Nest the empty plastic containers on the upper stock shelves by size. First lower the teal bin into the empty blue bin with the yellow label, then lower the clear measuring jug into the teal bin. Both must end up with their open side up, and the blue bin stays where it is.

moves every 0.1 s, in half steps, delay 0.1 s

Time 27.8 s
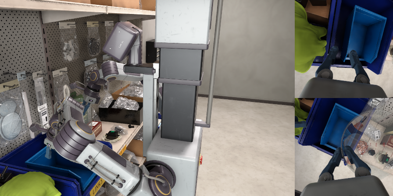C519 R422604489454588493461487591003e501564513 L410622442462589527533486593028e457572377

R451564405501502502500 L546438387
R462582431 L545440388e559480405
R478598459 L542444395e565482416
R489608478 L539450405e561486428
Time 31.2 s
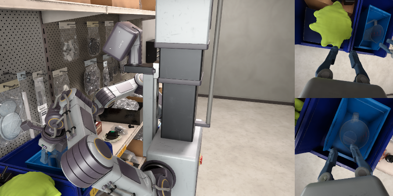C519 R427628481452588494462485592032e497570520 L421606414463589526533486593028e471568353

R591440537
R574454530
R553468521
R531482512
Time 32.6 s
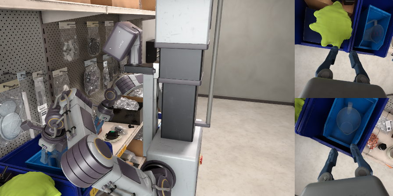C519 R442619486453588494462486592032e510567528 L421606414463589526533486593028e471568353

done
